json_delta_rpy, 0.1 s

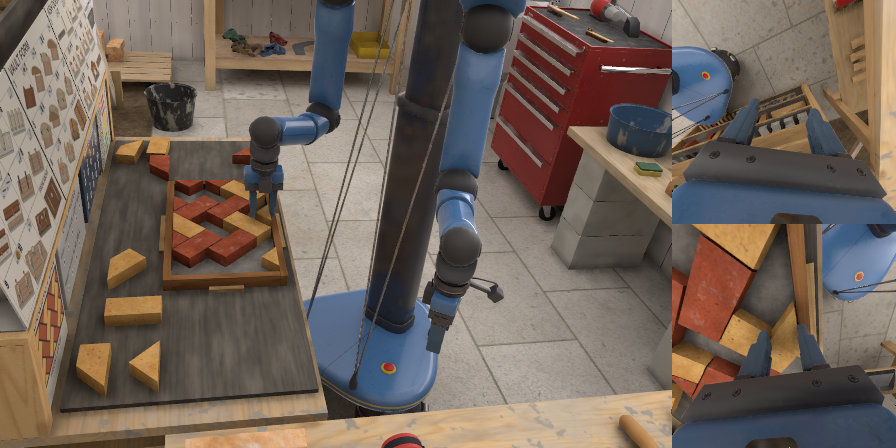R 392 -144 82, 0 0 -100, -78 63 0, 38. L 473 442 91, 0 0 -100, 95 30 0, 66. Base. Camera 1415 831 971, -68 -49 -54, -63 77 10

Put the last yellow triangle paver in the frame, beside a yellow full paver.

{"right": {"position": {"x": 0.0, "y": 0.6, "z": -2.4}, "grip": 0.22}}
